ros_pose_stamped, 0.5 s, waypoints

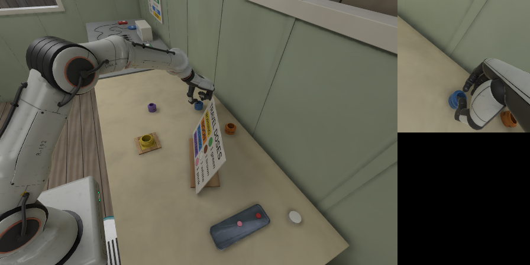R 733 401 39, 0 0 -100, 100 8 0, 7, tips 24 46 154, 25 87 157, 9 62 104, -14 58 90, -30 55 83. Base. Camera 368 -295 625, 32 61 -72, 90 -44 4
pose: {position: {x: 0.7327, y: 0.4013, z: 0.0387}, orientation: {x: 0.678, y: 0.735, z: 0.002, w: 0.001}}
gripper: {position: 0.0073}
thumb: {thumb_x: 0.0243, thumb_y: 0.0461, thumb_z: 0.1545}
index: {index_x: 0.0251, index_y: 0.0875, index_z: 0.1571}
middle: {middle_x: 0.0089, middle_y: 0.0618, middle_z: 0.1038}
ring: {ring_x: -0.0138, ring_y: 0.0578, ring_z: 0.0901}
little: {little_x: -0.0304, little_y: 0.0553, little_z: 0.0828}
base: {forward: 0.0000, left: 0.0000, turn_left: 0.000}

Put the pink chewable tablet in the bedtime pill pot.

pose: {position: {x: 0.7300, y: 0.3958, z: 0.0527}, orientation: {x: 0.678, y: 0.735, z: 0.001, w: 0.001}}
gripper: {position: 0.0074}
thumb: {thumb_x: 0.0244, thumb_y: 0.0463, thumb_z: 0.1544}
index: {index_x: 0.0251, index_y: 0.0872, index_z: 0.1569}
middle: {middle_x: 0.0091, middle_y: 0.0620, middle_z: 0.1051}
ring: {ring_x: -0.0138, ring_y: 0.0568, ring_z: 0.0934}
little: {little_x: -0.0302, little_y: 0.0553, little_z: 0.0847}
base: {forward: 0.0000, left: -0.0001, turn_left: 0.000}
